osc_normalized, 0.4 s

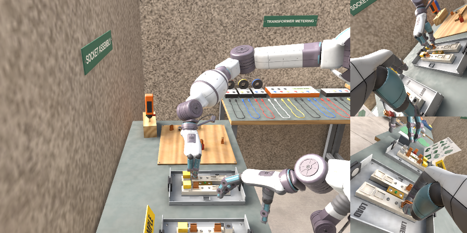R 714 95 909, -1 4 -100, -2 100 4, 0, tips 22 46 153, 24 71 155, 9 55 80. L 557 346 971, 31 -4 -95, -84 45 -30, 119, tips 21 14 152, 30 -130 154, 6 -130 154. Base. Camera 698 1068 1592, 9 -91 -41, -100 -9 -1

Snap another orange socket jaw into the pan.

[-0.001, 0.000, -0.009, 0.000, 0.000, 0.000, 0.99, 0.000, 0.000, 0.000, 0.000, 0.000, 0.000, 0.000, 0.000, 0.000, 0.000, 0.000, 0.000, 0.000, 0.000, 0.000, -1.00, 0.000, 0.000, 0.000, 0.000, 0.000, 0.000, 0.000, 0.000, 0.000, 0.000, 0.000, 0.000]
